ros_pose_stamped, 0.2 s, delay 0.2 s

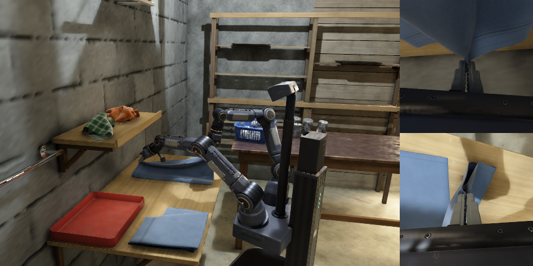R 384 61 173, 12 12 -98, -70 72 0, 2. L 783 237 81, 73 5 -68, -7 100 0, 3. Base. Camera -556 1501 770, 56 -78 -27, -81 -59 2
right_pose: {position: {x: 0.3843, y: 0.0605, z: 0.1731}, orientation: {x: -0.376, y: 0.923, z: 0.035, w: 0.080}}
right_gripper: {position: 0.0018}
left_pose: {position: {x: 0.7833, y: 0.2372, z: 0.0807}, orientation: {x: -0.032, y: 0.917, z: 0.014, w: 0.398}}
left_gripper: {position: 0.0029}
base: {forward: 0.0000, left: 0.0000, turn_left: 0.000}

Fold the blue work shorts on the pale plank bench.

right_pose: {position: {x: 0.3848, y: 0.0592, z: 0.1730}, orientation: {x: -0.375, y: 0.923, z: 0.035, w: 0.080}}
right_gripper: {position: 0.0012}
left_pose: {position: {x: 0.7840, y: 0.2360, z: 0.0807}, orientation: {x: -0.033, y: 0.916, z: 0.014, w: 0.399}}
left_gripper: {position: 0.0008}
base: {forward: 0.0476, left: -0.0923, turn_left: 0.026}
